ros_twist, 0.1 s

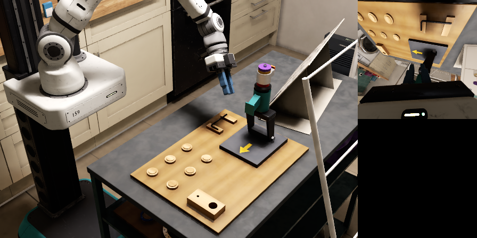R 527 318 174, 59 -28 -76, -1 93 -36, 16. Base. Camera 1266 -724 969, -55 60 -58, 74 67 -2

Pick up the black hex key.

twist: {linear: {x: -0.049, y: 0.001, z: -0.095}, angular: {x: -0.51, y: 0.27, z: 1.13}}
gripper: {position: 0.016}
cmd_vel: {linear: {x: 0.000, y: 0.000}, angular: {z: 0.00}}
